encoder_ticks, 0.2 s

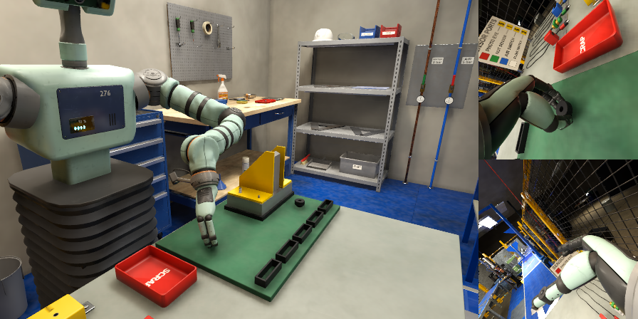R joints 30 114 30 143 -141 85 -36, 387 -235 523, 82 57 -7, 57 -82 -2, 81, tips 13 -10 103, 18 89 104, 3 90 105. L joints 69 34 -69 98 62 -70 49, 507 -14 31, 14 11 -98, -64 77 0, 22, tips 13 -22 104, 17 -57 105, 3 -55 106. Torso joints 257. Base. Camera 880 -461 401, -53 80 -30, 83 55 0
2392,3340,2385,3675,447,3015,1636,81,13,-10,103,18,89,104,3,90,105,2834,2429,1258,3163,2752,1256,2611,22,13,-22,104,17,-57,105,3,-55,106,257,0,0,2048

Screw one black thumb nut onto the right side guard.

2392,3340,2385,3675,447,3015,1636,81,13,-10,103,18,89,104,3,90,105,2840,2435,1262,3171,2763,1248,2613,7,14,-31,102,17,-51,104,4,-51,104,257,0,0,2048
